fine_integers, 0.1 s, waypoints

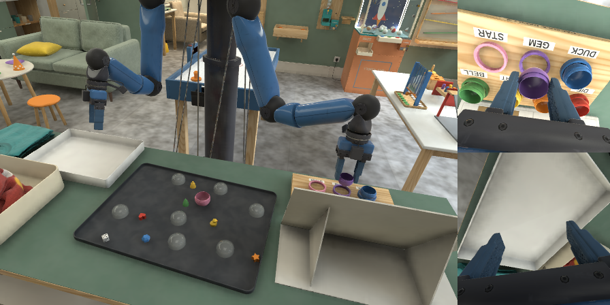R 478 -145 134, 31 5 -95, 40 90 18, 94. L 189 695 92, 16 6 -98, -34 94 1, 45. Base. Camera 994 745 625, -71 -44 -55, -55 84 4
47813,-14536,13415,6163,27767,1738,9400,18884,69450,9247,-5088,29253,526,4474,0,0,0

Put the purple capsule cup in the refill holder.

47781,-14576,13498,6183,27827,1773,9400,18880,69427,6057,-5083,29221,405,3489,46,5,0
